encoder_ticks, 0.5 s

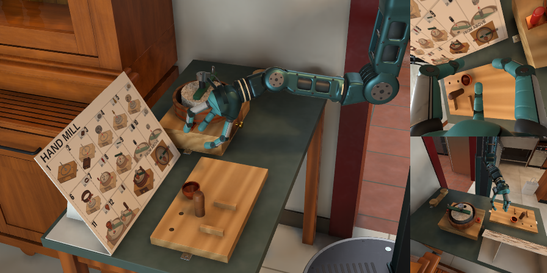R joints 2 -2 104 30 -27 140, 565 16 951, 63 2 -77, -74 -28 -61, 61, tips 0 -39 152, 33 19 152, -33 19 153. Torso joints 775. Base. Camera 504 1232 1785, 3 -82 -57, -100 0 -6
2069,2026,3229,2390,1741,3646,61,0,-39,152,33,19,152,-33,19,153,775,0,0,2048

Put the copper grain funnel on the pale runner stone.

1946,2129,3136,2310,1581,3719,61,0,-39,152,33,20,152,-34,19,153,775,0,0,2048
